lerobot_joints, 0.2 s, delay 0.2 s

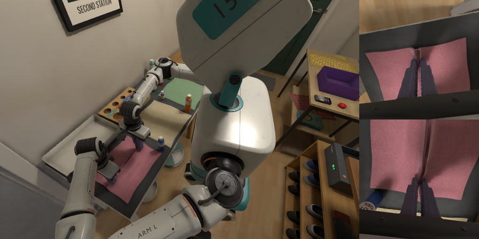R joints 86 10 -92 96 86 -88 10, 399 24 25, 0 0 -100, 97 -24 0, 7. L joints 94 47 -101 107 -90 81 -44, 444 208 25, 0 0 -100, 97 -24 0, 7. Torso joints 343. Base. Camera 132 396 728, 13 -65 -75, -97 -25 5
{"right_j1.pos": 86.3, "right_j2.pos": 9.7, "right_j3.pos": -91.8, "right_j4.pos": 95.7, "right_j5.pos": 86.1, "right_j6.pos": -87.9, "right_j7.pos": 9.7, "right_grip.pos": 6, "left_j1.pos": 94.3, "left_j2.pos": 46.7, "left_j3.pos": -101.4, "left_j4.pos": 106.6, "left_j5.pos": -89.5, "left_j6.pos": 81.4, "left_j7.pos": -44.4, "left_grip.pos": 6, "t1.pos": 342.6, "forward.pos": 0.0, "left.pos": 0.0, "turn_left.pos": 0.0}

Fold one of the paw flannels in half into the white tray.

{"right_j1.pos": 90.2, "right_j2.pos": 9.6, "right_j3.pos": -87.8, "right_j4.pos": 95.9, "right_j5.pos": 90.1, "right_j6.pos": -92.2, "right_j7.pos": 9.9, "right_grip.pos": 5, "left_j1.pos": 98.5, "left_j2.pos": 47.5, "left_j3.pos": -98.3, "left_j4.pos": 107.5, "left_j5.pos": -85.5, "left_j6.pos": 86.3, "left_j7.pos": -44.2, "left_grip.pos": 5, "t1.pos": 342.8, "forward.pos": -0.2, "left.pos": 0.0, "turn_left.pos": 0.0}
